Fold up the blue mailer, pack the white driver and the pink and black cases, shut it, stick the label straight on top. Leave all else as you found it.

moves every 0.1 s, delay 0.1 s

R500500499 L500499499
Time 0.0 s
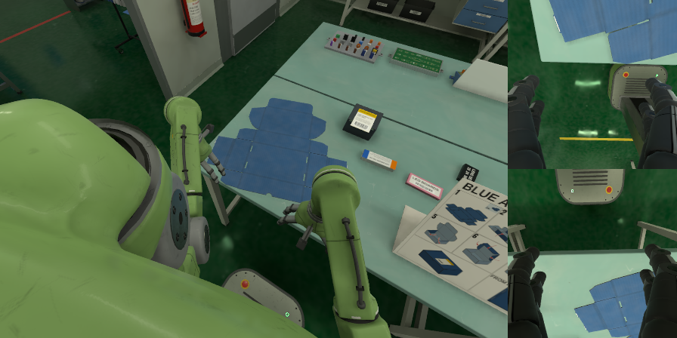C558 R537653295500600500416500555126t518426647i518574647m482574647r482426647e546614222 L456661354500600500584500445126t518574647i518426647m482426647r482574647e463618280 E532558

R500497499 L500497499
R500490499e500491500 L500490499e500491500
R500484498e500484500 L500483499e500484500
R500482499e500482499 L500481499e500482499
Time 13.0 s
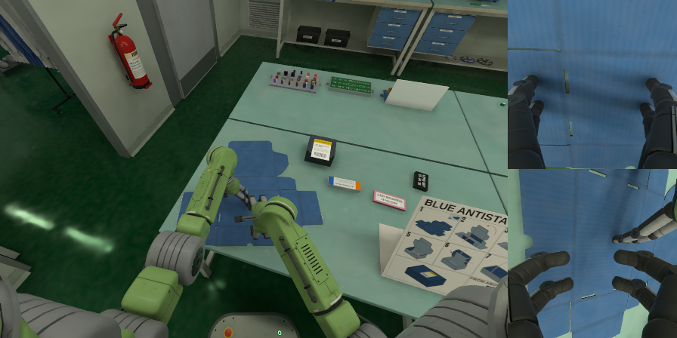C551 R504677338482589542492456590048t518468631i518532631m482532631r482468631e548628244 L476690363500600501600500499126t518574646i518426647m482425646r482575646e459620288 E500552

R515506525490510494500 Lr500496502
R507505524493505497500
R503507522
R500510518 Lm500507502
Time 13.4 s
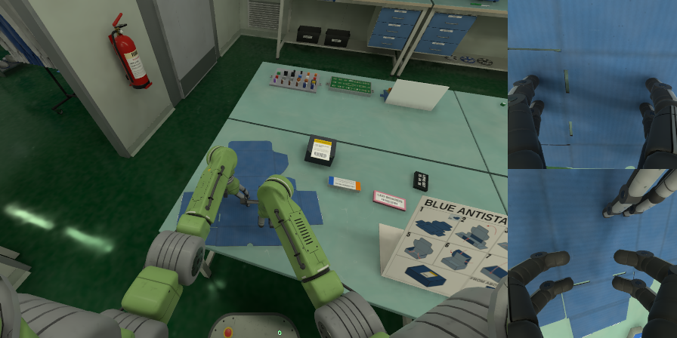C551 R511680348495595531502469595048t518468631i518532631m482532631r482468631e543626257 L476690363500600501600500499126t518574647i518426647m482426647r482575646e459620288 E500552

R500509513
R500499497 Lr500496501
R500489481 Li500505502
R500490468
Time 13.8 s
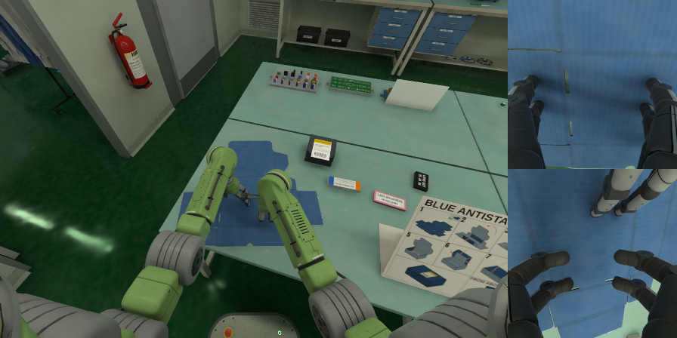C551 R511681351495595531502469595048t518468631i518532631m482532631r482468631e543626258 L476690362500600501600500499126t518574647i518426647m482426646r482575646e459620287 E500552

R500497464 Lm500507503r500495502
R500506466 Li500506502
R501512471
R500510483
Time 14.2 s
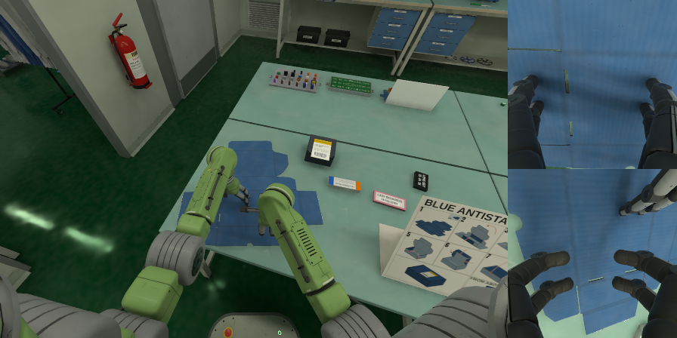C551 R511680338495595532502469595048t518468631i518532631m482532631r482468631e546626249 L476690363500600501600500499126t518574647i518426647m482425646r482574646e459620288 E500552

hold
Lt500497501
Lm500508503
hold
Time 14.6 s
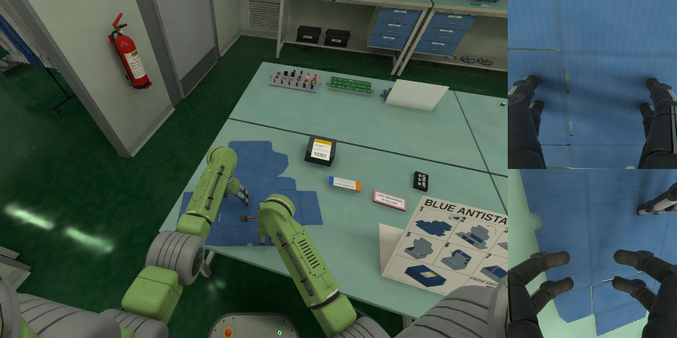C551 R511683333495595531502469595048t518468631i518532631m482532631r482468631e548627245 L476690363500600501600500499126t518574647i518426646m482426646r482574646e459620288 E500552

hold
hold
Lt501497501
R500501502 Lr500495503
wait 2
R500500500
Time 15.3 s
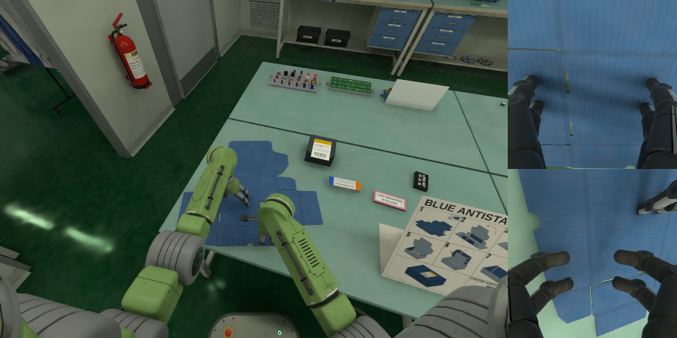C551 R511683334495595531502469595048t518468631i518532631m482532631r482468631e548627246 L476690363500600501600500499126t519574647i518426647m482426647r482574647e459620288 E500552

R500498498499498501500 Lm500508503r500494502
R500495494497494502500
R499493490495490504500 Lt500498501
R497494487494487506500
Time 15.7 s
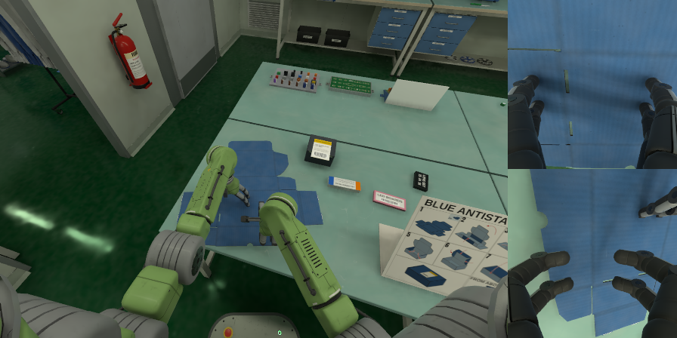C551 R511681331490596527496472596048t518468631i518532631m482532631r482468631e548626244 L476690363500600501600500499126t519574647i518426646m482426646r482574647e459620288 E500552

R495497486493485506500e501501498 Lr500494502e500503498
R492500486492485506500 Lm500509503
R489502486492485506500 Lr500494501
R488504486492485506500
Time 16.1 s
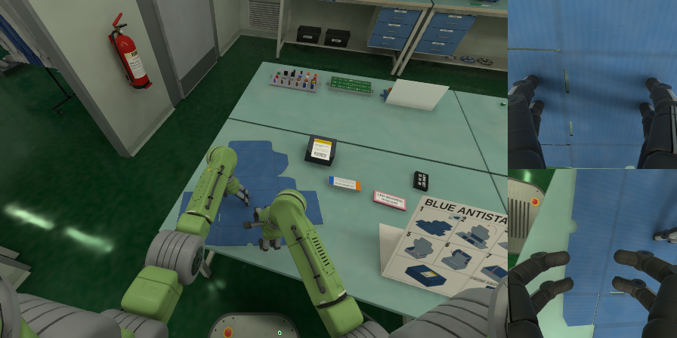C551 R507680325478596516479480596048t518468631i518532631m482532631r482468631e548626244 L476690363500600501600500499126t519574647i518426646m482426646r482574647e459619288 E500552

R488507486492485507500
R488508488492485507500 Lr500494502
R489512491494487506500
R492519497495491504500
